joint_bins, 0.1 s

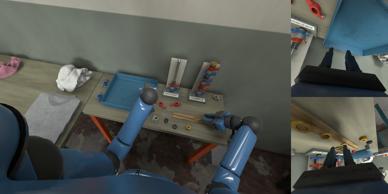R joints 23 5 102 45 -97 -72, 517 -230 50, 36 60 -71, -86 52 0, 26. L joints -21 7 112 -26 -82 33, 585 126 118, 68 20 -71, -29 96 0, 39. Torso joints 601. Base. Camera 100 17 756, 56 13 -82, 23 -97 0

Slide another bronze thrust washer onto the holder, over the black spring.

122 130 139 125 128 147 47 128 128 128 128 128 128 107 128 128 128 128
